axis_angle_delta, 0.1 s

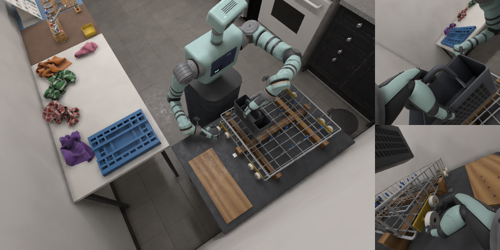R 320 -231 916, 5 94 -34, 98 -12 -17, 31, tips 13 17 105, 20 60 105, 6 61 105. L 439 -118 1170, 0 0 -100, 11 99 0, 70, tips 14 2 104, 20 -81 105, 5 -81 106. Base. Camera 714 -620 2101, -41 20 -89, 60 79 -10

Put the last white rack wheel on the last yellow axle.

right position: 0.0 0.1 0.1; rotation: -0.79 -0.33 0.52 0.1; gripper: 1.6; thumb: 0.0 1.1 -0.2; index: -0.1 -0.5 -0.1; middle: 0.0 -0.6 -0.2
left position: 0.0 0.1 0.1; gripper: 5.5; thumb: 0.0 -2.5 -0.1; index: -0.1 1.3 0.1; middle: 0.0 1.2 0.0
base: 0.0 0.0 0.0
